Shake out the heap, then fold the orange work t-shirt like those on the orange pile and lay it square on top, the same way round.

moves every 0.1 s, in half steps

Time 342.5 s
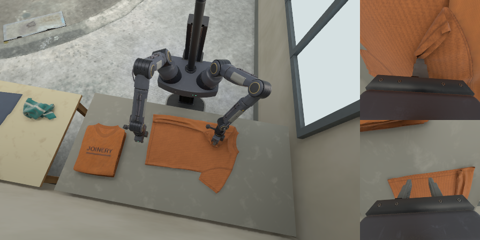C568 R443790333500600500517500599044e456682393 L571816329494594466552532579000e607694375

L483498462499504497500
L488498465
L492492467505502499500
L494486471510502499500
L495476474513502498500
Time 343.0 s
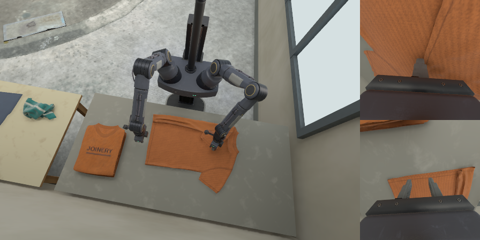C568 R443790333500600500517500599044e456682393 L568815319495595470555528579000e603696372

L496470479513502498500
L494458478513502498500
L495452481511502497500
L497446482512502495500
L498444485513502498500
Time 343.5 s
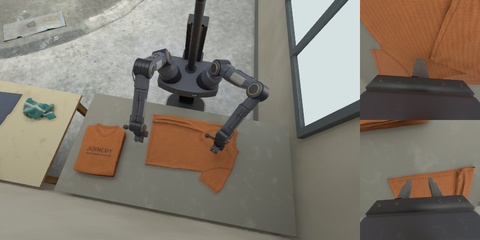C568 R443790333500600500517500599044e456682393 L567805314497598480556518581000e606696373

L497452489510502499500
L499466495505502499500
L499480497504502498500
hold
hold
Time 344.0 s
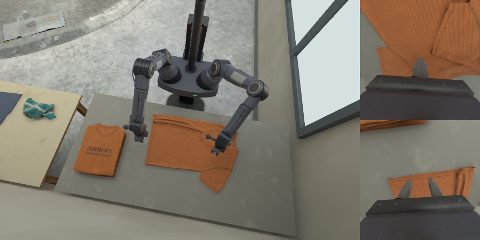C568 R443790333500600500517500599044e456682393 L567797312498599487558512581000e606695373

hold
B501500500
B509500500
B523500500
B537500500
B545500500
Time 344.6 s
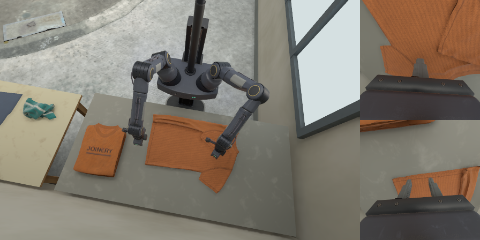C568 R442790325500600500517500599044e455682384 L565797304498599486558513581000e604696365

B544500501
L500496504 B535500501
B518500500
hold
hold
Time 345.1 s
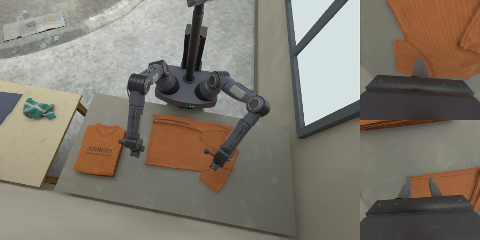C568 R440790310500600500516500599044e453681371 L563797289498599487558512581000e602695351

hold
hold
hold
hold
hold
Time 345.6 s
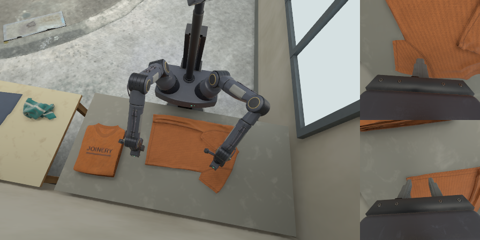C568 R440790311500600500517500599044e453682371 L563797290498599487558512581000e602695351

hold
hold
R506510494500500500495 L499506486500500500540
R514522485 L500514465500502500500
R521538476 L499524443503504499500
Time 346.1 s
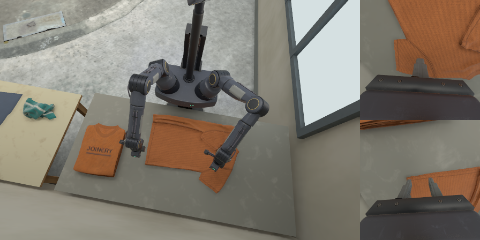C568 R441792309500600500517500599044e453684369 L563798286498599486558512581000e601698349

R526546469 L498530429
R528552465 L498532422501504498500
R528550465498500499500 L498532422501504498500
R527550467 L498532422501504498500
R526546469 L498530429
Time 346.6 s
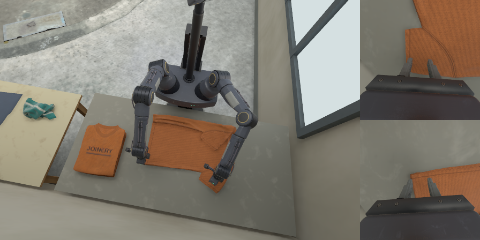C568 R448805300500600500516500599039e457696360 L563807266498599489561509579040e592717339

R521538476 L499524443500502500500
R516526484 L499516458500502500500
R507512492 L501506479
hold
hold
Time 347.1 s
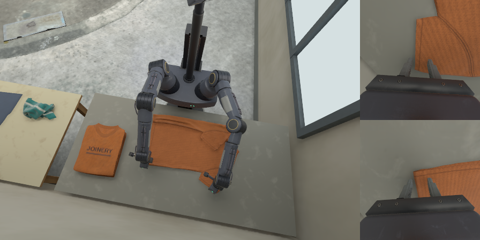C568 R451811296500600500516500599039e459703357 L562811257498599490562509578040e583728335

hold
hold
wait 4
R501506503 L499506502503500499500
R501514503 L499516502505500499500
R501526503503498499500 L498528503511498497500
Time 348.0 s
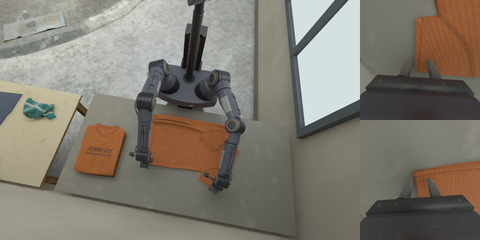C568 R451812296500600500516500599039e459704357 L563813257499600492562507578040e582731335

R502532501 L498532503513498498500
R501530503 L497530505510498499500
R501520503 L499520506507498500500
R501508503 L500508507
R501502503 L499502509501500498500
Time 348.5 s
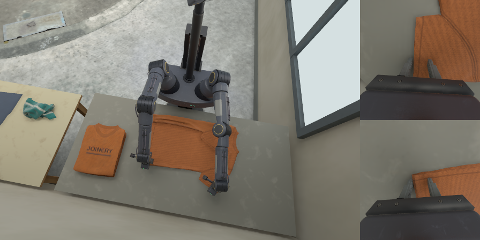C568 R452819296500600501516499599039e458709355 L562819257499600500561501580040e567746335

hold
L501498505
hold
R499500502 L500500507
R499502502
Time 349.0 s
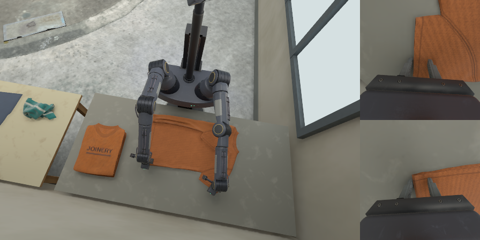C568 R452819296500600501516499599039e458709355 L562819257500600500561500580040e567746334

R501504503 L500502507
R501506503
hold
R501504503500500500490 L500502504500500500493
R501504503500500500490
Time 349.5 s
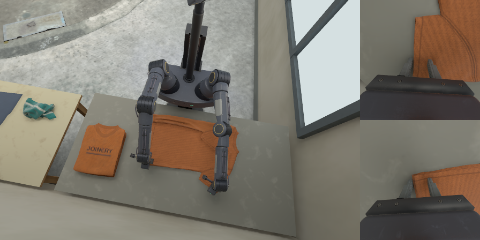C568 R452819296500600501516499599039e458709355 L562819257500600500561500580040e568745334

R501504503500500500490
hold
R499504502500500500503
L500504504
R500504500498500499496 L500504504499500502490
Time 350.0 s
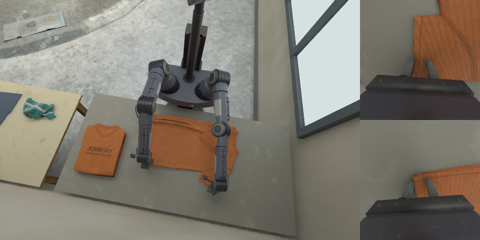C568 R452819296500600502516498599033e458710355 L563819257501600500561500580026e567746335

L500502504499500502490
R501504503 L498504503499500502503
hold
R499504502500500500492 L498502503500500500496
hold
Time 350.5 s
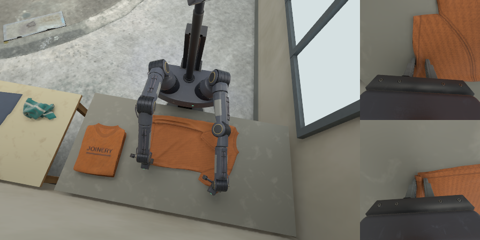C568 R452819296501600502516498599018e458710355 L563819257500600500560500580026e567746335

hold
L499504506
R500502500497500501493 L498504503499500502491
hold
R499504502
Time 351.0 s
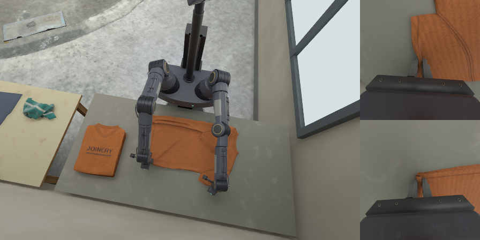C568 R452819296501600501516498599011e458709355 L562819257500600500560500580011e566747335

hold
R499504502500500500494 L500502504500500500495
R499504502500500500494 L500502504500500500495
R501504503
L500504504
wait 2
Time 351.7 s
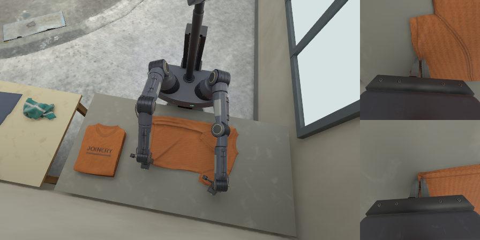C568 R452819296500600501516499599004e458709355 L562819257500600500560500580004e566747335

L500502504
hold
hold
hold
L500504504
hold
L500502504
hold
hold
hold
L500504504
hold
hold
L500502504
hold
hold
hold
L500504504
hold
hold
L500502504
hold
hold
hold
L500504504
hold
hold
L500502504
hold
hold
hold
L500504504
hold
hold
L500502504
R501506503
hold
R501504503
L500504504
hold
hold
hold
L500502504
hold
hold
hold
L500504504
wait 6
R501494505497500501500 L500484504497498501500e544454493
R502484508495502501500 L500464507496494500500e573422494
R502470513492502502500 L507438516495488501500e582402502
R501462514492500502500 L504426521492486502500e571402514
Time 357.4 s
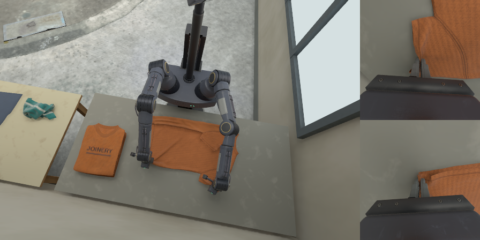C568 R452816297500600499516501599004e459705356 L563813258500600498557502582004e578734334

R501458514490500501500 L507416527491484504500
R503462518490500501500 L506422534491486504500
R503462518492500502500 L504424537492486502500
R504464521492500502500 L505428543493486503500
R505466524493500500500 L506434548493484503500
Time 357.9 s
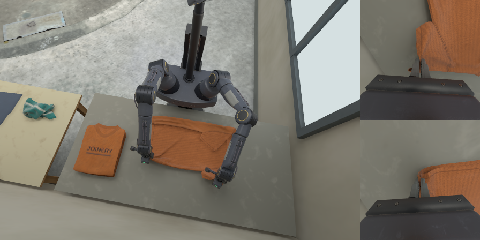C568 R453807301498600490516510598004e459692362 L564794266499599489546510588004e592709341

R504466528493500500500 L510436554492484505500
R502470532492500502500 L508440561492484505500
R504474533492500502500 L509444563492486505500
R506478534492500502500 L510454566493486503500
R507482535493500500500 L512462570496484502500
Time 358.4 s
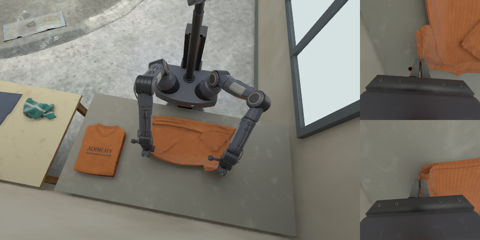C568 R454799309497599483516517597004e460682369 L567779281497598482533518593004e601688355

R505484538492500502500 L512468574498484503500
R505486538492500502500 L511474576500484504500
R506490541490500501500 L513478580500484504500
R504492540493500500500 L514482578498486503500
R503494534493500500500 L511488564499488502500
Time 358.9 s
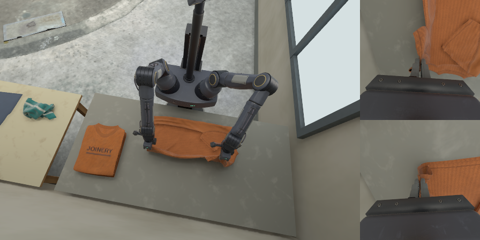C568 R456796318496597476516524596004e461674376 L570773300497598479518521596004e605674371

R504496525 L506494548501492503500
L504498525
R500500504 L501498510500498500500
hold
hold
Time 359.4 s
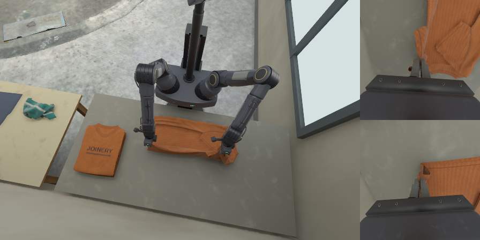C568 R456796321496597474516526595004e462673377 L571772307497598479514521597004e605671376

hold
hold
hold
hold
hold
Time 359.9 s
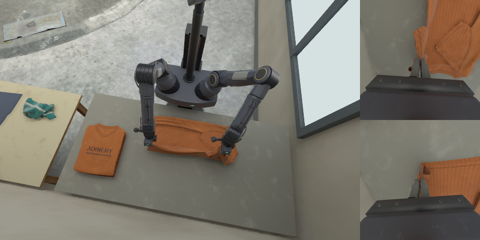C568 R456796321496597474516526595004e462673377 L571772307497598479514521597004e605671376

hold
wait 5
R501500510497500501500 L502500520500498500500
R504500521495500501500 L506502541499494502500
R504502533492500502500 L510506562498488503500
R504504537490500501500 L512510570498486503500
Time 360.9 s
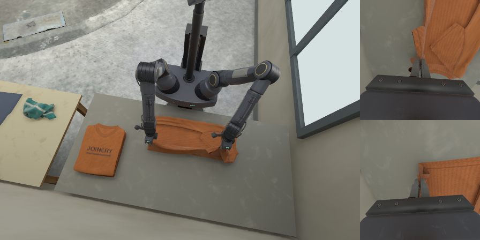C568 R457797326495595470515530594004e463671379 L573773315496598478508522597004e605668381

R504508537490500501500 L513516573498484503500
R505510535492500502500 L511522572500484504500
R506514534492500502500 L511530572500484504500
R506516534492500502500 L511536567501486503500e502494515
R504522533492500502500 L511544564499486502500
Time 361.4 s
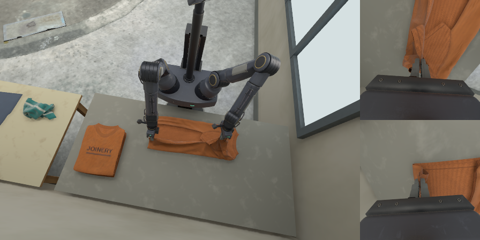C568 R458800334493593463515537592004e467671379 L575781333496597477495523597004e604664389

R505526531493500500500 L511550560498484503500
R503528527491500499500 L510554554498484503500
R502528524490500501500 L508558549498484503500
R502526520492500502500e506526474 L506554541500488504500
R504524516495500501500 L503550534500488504500e523534458
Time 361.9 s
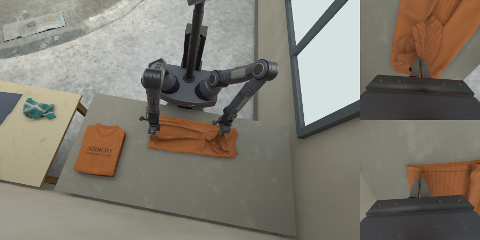C568 R459807340493590457515544589004e469677373 L578795345496597475482524595004e602666382

R502522513495500501500 L504546528499488502500e552550463
R503520511496500500500 L502540520499490502500e555552470
R501514510496500500500 L502530513498494503500e541542478
R499508506 L500516507e521524489
L500504504
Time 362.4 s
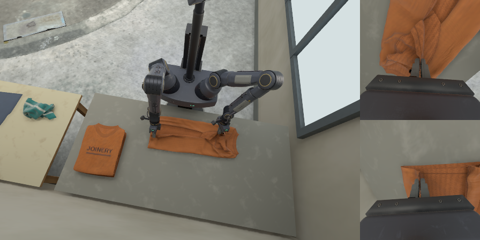C568 R459812342492588454514547587004e470682369 L578803349495597474475524594004e613676376

hold
hold
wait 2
L500498500
hold
hold
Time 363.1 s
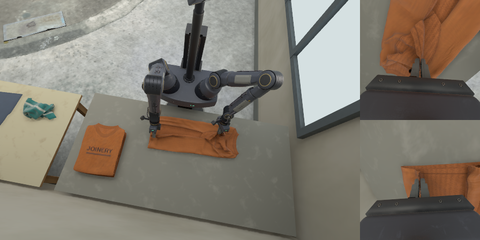C568 R459812342492588454515547587004e470682369 L578803349495597474476524594004e612676376

R499502502507500500500 L498504503504500498500
R499504502515500498500 L498508503508502498500
R500508500521500496500 L498516503514506496500
R501510503526500495500 L499520506516508496500
R500510504531500495500 L499522506516508496500
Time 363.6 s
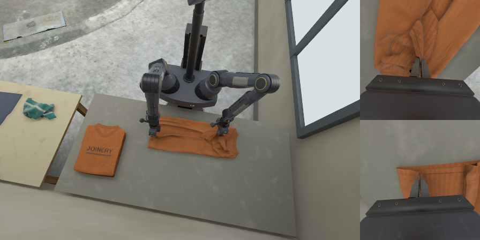C568 R459813342495595469516531594004e467680370 L578807349497599484480515597004e607676371

R500508504531500495500 L499520506518508497500
R500508504531500495500 L501520505519508495500
R500508504532500493500 L500520504519508495500
R498508503532500493500 L500522507519508495500
R500508504529500494500 L498520508516506496500
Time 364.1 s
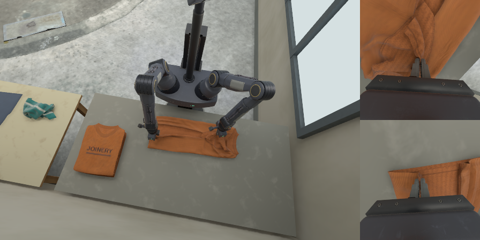C568 R459816342499600497516503599004e461682369 L578813350500600501487499599004e602680363

R501506503524498495500 L499516506514506496500
R501504503515500498500 L500510504510504499500
R501502503508500498500
hold
hold
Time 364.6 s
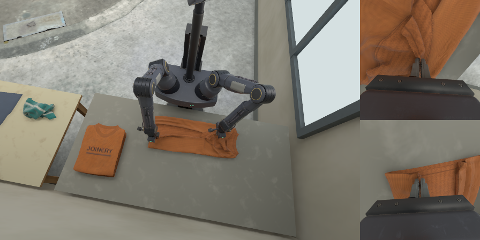C568 R459817342501600507516493598003e458685367 L578815351501600507489493599004e604683361

hold
L499500502
hold
R501502503
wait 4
R499500502500500500526 L499498502500500500526
hold
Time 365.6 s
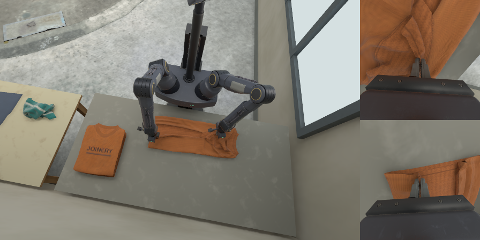C568 R460817343501600507516493598003e458685367 L578815351501600507489494599004e604683361

hold
R499498502
hold
hold
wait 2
R501500510 L500500512
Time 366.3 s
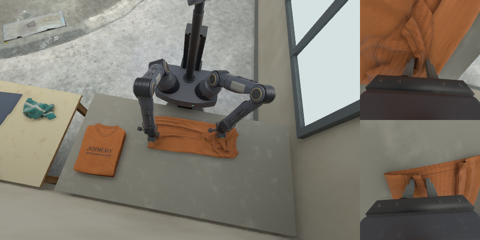C568 R459817343501600507516493598029e458685367 L578815351501600507489493599030e604683361

R504500521 L502500524500502500500
R504500533 L503500539
R504498540 L505500547
R507500544 L504502549
R507500544 L502502548
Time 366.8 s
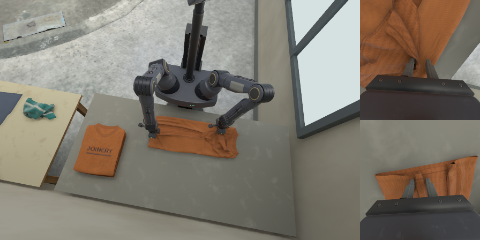C568 R461817350501600507516493598030e459683368 L579815359501600507490494599030e601682361

R506498541501500503500 L502500548
R505492538 L501494545
R504476528500500500500 L503482534
R501462517 L502468520
R500454512 L500460512500502500500
